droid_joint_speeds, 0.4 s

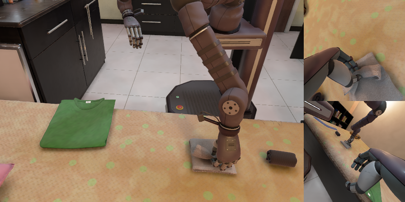R joints 13 59 39 100 3 37 -96, 480 88 220, -9 28 -96, -31 90 30, 45, tips 15 12 140, 21 72 141, 4 72 140, -12 73 136, -27 75 121. L joints 38 67 -60 102 -78 -37 120, 191 698 38, 0 -43 -90, 0 -90 43, 2, tips 16 -32 140, 22 -49 142, 4 -48 141, -13 -42 136, -28 -45 121. Torso joints 409. Camera 434 1229 690, -2 -80 -59, -100 3 0

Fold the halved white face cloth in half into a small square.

[0.00, 0.00, 0.00, 0.00, 0.00, 0.00, 0.00, 0.60, 0.000, 0.000, 0.000, 0.000, 0.000, 0.000, 0.000, 0.000, 0.000, 0.000, 0.000, 0.000, 0.000, 0.000, 0.000, 0.04, 0.01, 0.00, -0.07, -0.05, -0.01, 0.06, 1.00, 0.000, 0.000, 0.000, 0.000, 0.000, 0.000, 0.000, 0.000, 0.000, 0.000, 0.000, 0.000, 0.000, 0.000, 0.000, 0.000]
